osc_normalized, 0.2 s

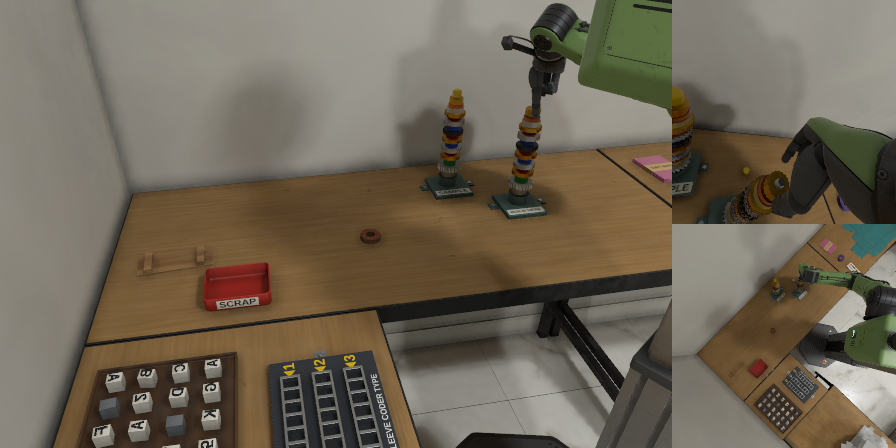R 407 -394 252, 0 -1 -100, 40 -92 1, 33, tips 7 10 124, 15 73 126, 7 44 74, -10 40 66. Base. Camera -159 684 704, 63 -53 -56, -66 -75 -2

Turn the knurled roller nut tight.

[0.058, 0.016, 0.000, 0.007, -0.001, 0.029, 0.59, 0.018, 0.018, 0.001, 0.000, 0.000, 0.000, 0.000, 0.000, 0.000, 0.000, 0.000, 0.000, 0.000, 0.000, 0.002]
